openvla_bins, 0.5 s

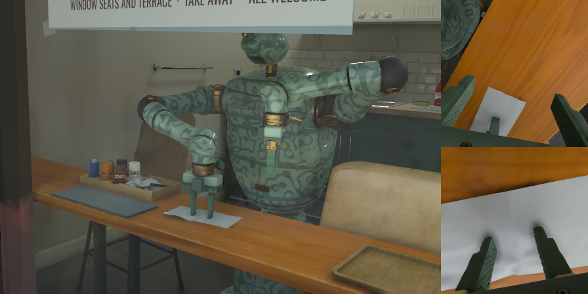R -56 197 1411, -4 98 20, 92 11 -37, 45. L 147 56 1321, -4 98 19, -23 18 -96, 90. Base. Camera 474, 4 -98 -19

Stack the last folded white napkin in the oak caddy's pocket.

128 129 129 128 130 128 80 128 128 128 128 128 128 208 128 128 128
